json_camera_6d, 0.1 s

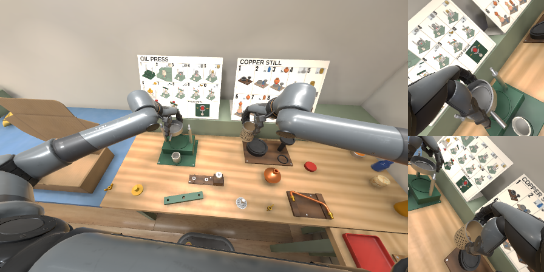R 191 -38 560, 1 64 76, -31 -73 61, 52, tips 17 13 124, 27 82 125, 6 81 124, -14 43 56. L -147 -46 654, 1 65 76, -44 68 -59, 86, tips 16 6 124, 28 -96 125, 6 -97 125, -14 -43 56. Base. Camera 645, 0 -65 -76
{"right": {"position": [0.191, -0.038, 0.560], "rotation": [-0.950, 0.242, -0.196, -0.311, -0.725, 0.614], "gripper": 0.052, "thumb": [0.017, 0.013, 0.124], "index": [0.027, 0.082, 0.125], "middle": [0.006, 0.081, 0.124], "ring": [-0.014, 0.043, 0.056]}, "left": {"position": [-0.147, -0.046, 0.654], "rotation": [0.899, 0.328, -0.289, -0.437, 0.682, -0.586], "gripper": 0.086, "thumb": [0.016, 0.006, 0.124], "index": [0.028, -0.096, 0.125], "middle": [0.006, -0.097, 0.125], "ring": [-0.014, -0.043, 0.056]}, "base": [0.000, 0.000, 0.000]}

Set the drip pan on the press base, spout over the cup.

{"right": {"position": [0.191, -0.039, 0.559], "rotation": [-0.950, 0.242, -0.196, -0.311, -0.726, 0.614], "gripper": 0.037, "thumb": [0.018, 0.029, 0.122], "index": [0.026, 0.074, 0.124], "middle": [0.006, 0.071, 0.122], "ring": [-0.013, 0.043, 0.056]}, "left": {"position": [-0.142, -0.017, 0.691], "rotation": [0.895, 0.336, -0.292, -0.445, 0.684, -0.578], "gripper": 0.071, "thumb": [0.018, -0.012, 0.127], "index": [0.027, -0.086, 0.126], "middle": [0.006, -0.089, 0.125], "ring": [-0.013, -0.043, 0.056]}, "base": [0.000, 0.000, 0.000]}
